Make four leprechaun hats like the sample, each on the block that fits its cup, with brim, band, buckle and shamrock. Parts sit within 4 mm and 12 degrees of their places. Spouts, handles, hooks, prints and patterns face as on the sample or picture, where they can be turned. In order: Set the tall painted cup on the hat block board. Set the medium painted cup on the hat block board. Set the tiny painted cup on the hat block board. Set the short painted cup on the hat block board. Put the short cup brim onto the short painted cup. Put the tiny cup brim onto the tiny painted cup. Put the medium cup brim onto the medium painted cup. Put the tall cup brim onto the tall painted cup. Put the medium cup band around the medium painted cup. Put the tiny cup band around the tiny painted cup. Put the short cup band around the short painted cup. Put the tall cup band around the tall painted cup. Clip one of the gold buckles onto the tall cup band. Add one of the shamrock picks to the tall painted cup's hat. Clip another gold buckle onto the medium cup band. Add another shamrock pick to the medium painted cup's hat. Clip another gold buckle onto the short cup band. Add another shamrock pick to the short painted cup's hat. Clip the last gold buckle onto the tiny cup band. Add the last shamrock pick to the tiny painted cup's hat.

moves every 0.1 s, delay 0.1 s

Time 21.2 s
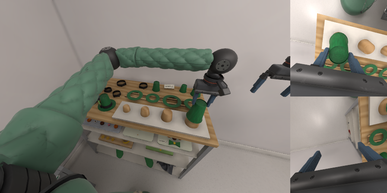C540 R646575337500600500403500525110e694550225 L571593335500600499403500526057e453547378 E514539

L499520499e501514501
L499512499
L498508499
L498504499
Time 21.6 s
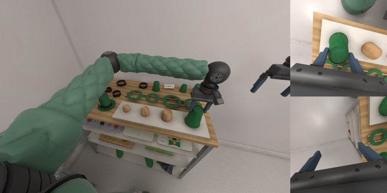C540 R646575337500600500403500525110e694550225 L571602335500600499403501526058e453552379 E514539

L498502500500500500515
hold
hold
hold
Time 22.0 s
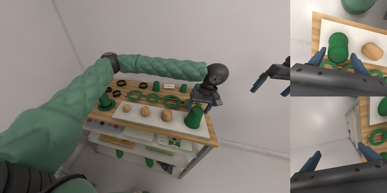C540 R646575337500600500403500525110e694550225 L571604335500600499403501526074e452552379 E514539

hold
hold
hold
L499499499
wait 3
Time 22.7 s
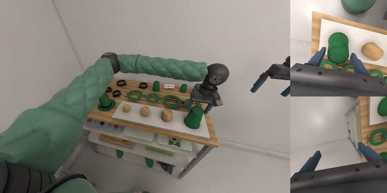C540 R646575337500600500403500525110e694550225 L571604335500600499403500526074e453552379 E514539

R507496497 L499493499
R517494494 L500486501
R530493491 L503479507
R537494489 L507477514
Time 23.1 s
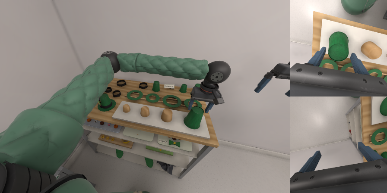C540 R651574336500600500403500525110e694550222 L572600335500600499403501526074e453551378 E514539

R531499491 L513479527
R518504494 L518483540
R506505498 L521490546
L522496547e518500498
